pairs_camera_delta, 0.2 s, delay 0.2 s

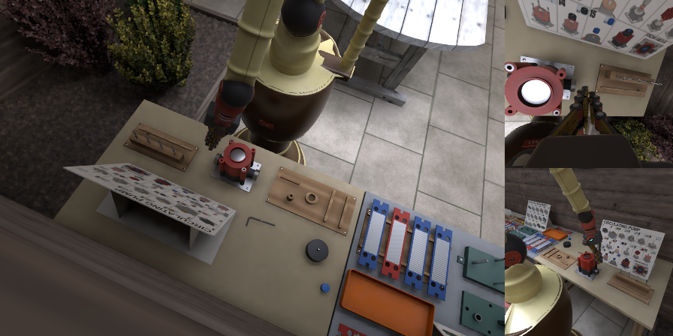R -135 -85 924, -35 36 87, -92 -29 -25, 1. Base. Camera 1756, 8 -42 -91

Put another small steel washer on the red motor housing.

position x=+101 y=+5 z=-31 rotation rx=+2.6 ry=+1.1 rz=-25.1 grip=-1
